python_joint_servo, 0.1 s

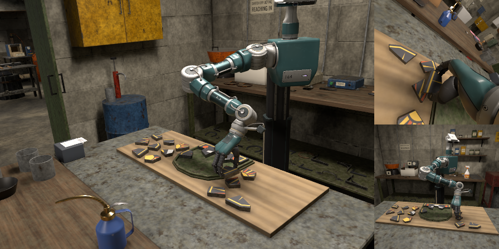R joints 61 70 -87 110 35 -83 112, 483 -377 84, 0 0 -100, 49 -87 1, 56, tips 15 12 125, 23 83 126, 6 81 125, -10 42 56, -22 42 51. Torso joints 774. Base. Camera 1536 -539 636, -95 2 -32, 4 100 -6
arm.servo_j([1.073, 1.219, -1.519, 1.912, 0.617, -1.443, 1.949])
arm.gripper.move(0.056)
arm.move_thumb(0.015, 0.012, 0.125)
arm.move_index(0.023, 0.083, 0.126)
arm.move_middle(0.006, 0.081, 0.125)
arm.move_ring(-0.010, 0.042, 0.056)
arm.move_little(-0.022, 0.042, 0.051)
torso.move(0.774)
base.move(0.000, 0.000, 0.000)

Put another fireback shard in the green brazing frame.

arm.servo_j([1.056, 1.231, -1.495, 1.909, 0.668, -1.536, 2.068])
arm.gripper.move(0.041)
arm.move_thumb(0.018, 0.050, 0.115)
arm.move_index(0.022, 0.063, 0.123)
arm.move_middle(0.006, 0.061, 0.120)
arm.move_ring(-0.010, 0.043, 0.056)
arm.move_little(-0.021, 0.042, 0.051)
